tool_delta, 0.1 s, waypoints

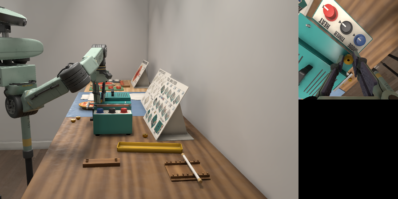R -250 299 1468, 0 100 0, -67 0 -75, 25. Base. Camera 473, 0 20 98, 100 -2 0

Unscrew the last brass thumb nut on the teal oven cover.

R500500500500500411496 B500500500
